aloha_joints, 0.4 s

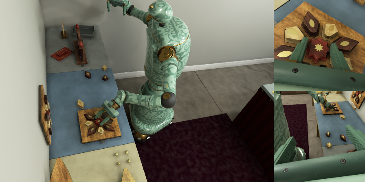R joints 67 62 -12 115 -76 100 -75, 394 -229 387, 0 92 -40, 97 10 24, 110. L joints 60 80 -76 113 30 -69 -64, 538 485 42, 70 42 -58, 51 -86 1, 49. Torso joints 244. Base. Camera 571 1239 1161, -20 -65 -73, -98 15 14
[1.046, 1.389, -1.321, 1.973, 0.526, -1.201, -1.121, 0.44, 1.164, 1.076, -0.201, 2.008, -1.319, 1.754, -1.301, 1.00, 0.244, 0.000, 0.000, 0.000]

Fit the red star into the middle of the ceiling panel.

[1.036, 1.377, -1.330, 1.941, 0.520, -1.158, -1.142, 0.35, 1.176, 1.070, -0.210, 2.004, -1.325, 1.755, -1.297, 1.00, 0.243, 0.000, 0.000, 0.000]
